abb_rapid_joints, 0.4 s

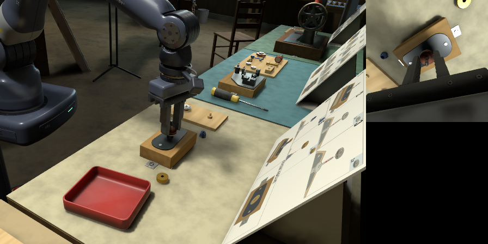R joints 11 41 72 0 67 -162, 565 -101 67, 1 0 -100, -49 -87 -1, 28. Torso joints 437. Camera 702 -700 424, -16 86 -49, 97 23 9
MoveAbsJ [11.4,40.5,72.3,0.2,66.7,-162.2], vmax, fine, tool0;
g_MoveTo 27.9;
Set_torso [437.5];

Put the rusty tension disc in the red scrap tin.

MoveAbsJ [11.4,39.8,71.7,0.2,68.0,-162.3], vmax, fine, tool0;
g_MoveTo 0.2;
